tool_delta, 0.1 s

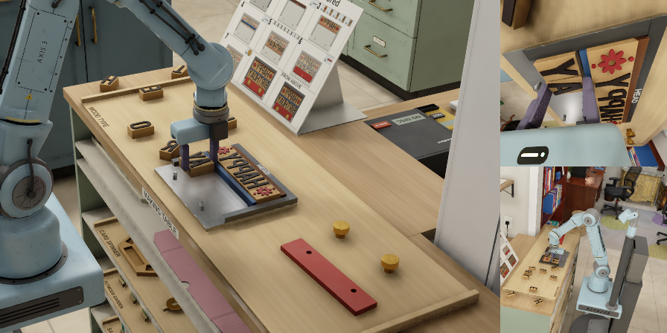R -56 818 1421, 0 100 1, 88 0 48, 50. Camera 860, 1 51 86, 100 -3 0

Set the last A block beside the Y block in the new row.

R500500500500500500490
